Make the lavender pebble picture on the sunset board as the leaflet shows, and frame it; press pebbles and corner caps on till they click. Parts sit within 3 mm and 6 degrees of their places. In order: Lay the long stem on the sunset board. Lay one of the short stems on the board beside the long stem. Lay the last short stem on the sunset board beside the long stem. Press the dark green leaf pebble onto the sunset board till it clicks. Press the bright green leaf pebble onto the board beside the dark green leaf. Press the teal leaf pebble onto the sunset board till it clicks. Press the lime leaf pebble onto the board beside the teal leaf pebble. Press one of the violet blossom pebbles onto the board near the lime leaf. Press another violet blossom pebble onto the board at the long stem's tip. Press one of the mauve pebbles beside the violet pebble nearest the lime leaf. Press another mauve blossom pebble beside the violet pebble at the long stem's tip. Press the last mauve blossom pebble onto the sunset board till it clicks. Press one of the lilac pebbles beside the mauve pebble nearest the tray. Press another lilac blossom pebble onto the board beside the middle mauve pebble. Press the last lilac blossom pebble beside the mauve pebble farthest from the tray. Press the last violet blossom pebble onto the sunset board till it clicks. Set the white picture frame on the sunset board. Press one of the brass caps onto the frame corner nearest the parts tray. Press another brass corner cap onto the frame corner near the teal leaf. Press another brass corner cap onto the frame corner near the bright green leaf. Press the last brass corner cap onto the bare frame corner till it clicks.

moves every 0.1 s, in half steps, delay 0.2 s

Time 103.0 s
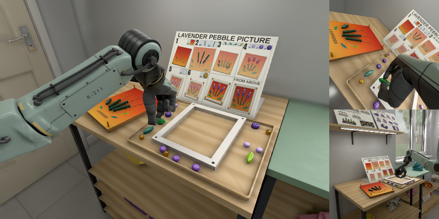C532 R487588372498599488529512595004t522540629i524571631m508553578r487550569e416546299

R443500546502444502500
R443502544500444504500
R445502544500444504500
R443502544500444502500
R443502544500446502500
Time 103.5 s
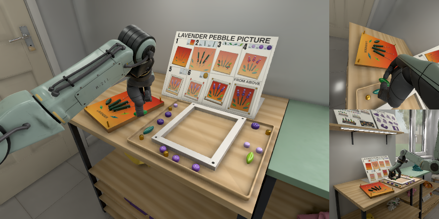C532 R471588384504599488476513596004t522540629i524571631m508553578r487550569e421546305

R443504544500446502500
R443504544500444502500
R443504544500444502500
R445504544500444502500
R445504544500446502500
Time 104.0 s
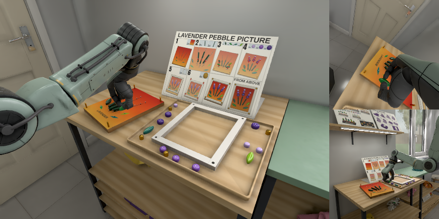C532 R454590398510599492426513566004t522540629i524571631m508553578r487550569e426543318

R445504544502446502500
R443504544502444502500
R443504544500444502500
R447506541500448502500
R452508537500454500500
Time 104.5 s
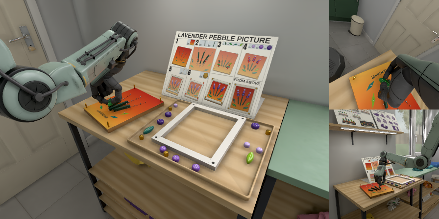C532 R438591410513599498402513517004t522540629i524571631m508553578r487550569e427537335

R458508532500460500500
R467508525500468502500
R478508518500476502500
R485508512502484500500
R491506507502492500500t501503499i501495497
